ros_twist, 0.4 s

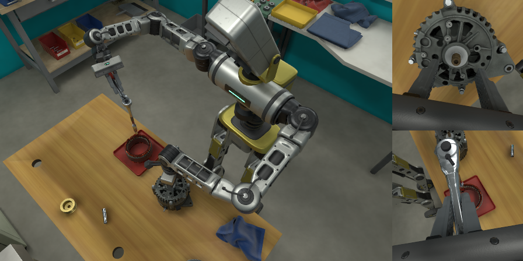R 367 -387 378, 11 64 -76, 99 -17 -1, 13. L 404 -27 153, 0 0 -100, -87 -49 0, 54. Base. Camera 656 381 1176, -39 -43 -82, -74 68 0

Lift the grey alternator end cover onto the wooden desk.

right_twist: {linear: {x: 0.000, y: 0.000, z: 0.000}, angular: {x: 0.00, y: 0.00, z: 0.00}}
right_gripper: {position: 0.000}
left_twist: {linear: {x: -0.092, y: 0.076, z: 0.003}, angular: {x: 0.01, y: 0.01, z: 0.66}}
left_gripper: {position: 0.054}
cmd_vel: {linear: {x: 0.000, y: 0.000}, angular: {z: 0.000}}
